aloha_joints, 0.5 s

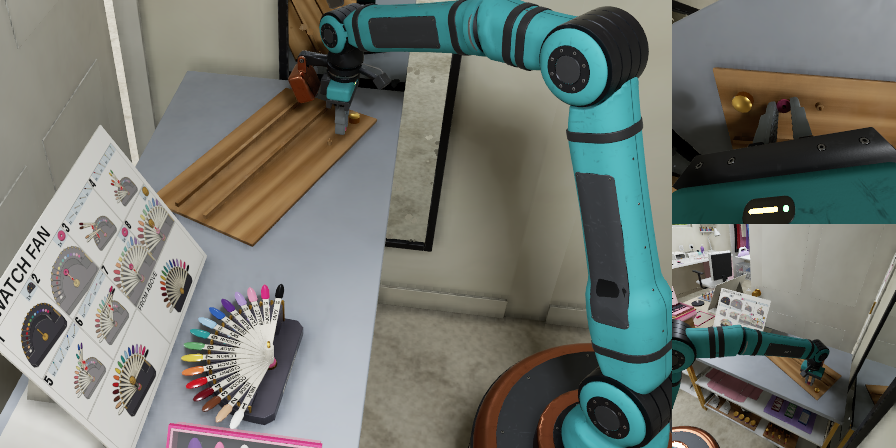R joints 56 19 94 0 67 -37, 487 -635 788, 0 0 -100, 34 94 0, 18. Camera 697 738 1729, -11 -74 -66, -99 12 3
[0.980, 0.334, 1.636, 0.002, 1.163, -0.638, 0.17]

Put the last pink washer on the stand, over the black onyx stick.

[0.971, 0.305, 1.597, 0.002, 1.233, -0.628, 0.09]
